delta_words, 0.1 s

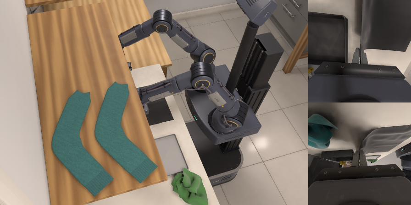R -121 1389 1084, 20 71 -68, 96 1 29, 2. L -49 1389 859, -5 99 9, 95 2 30, 2. Base. Camera 1466, 3 82 57, 100 -3 0

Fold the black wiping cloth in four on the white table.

R right 18 up 9 away 6 tipaway 0 close 2 L right 18 up 9 away 5 tipleft 1 close 2
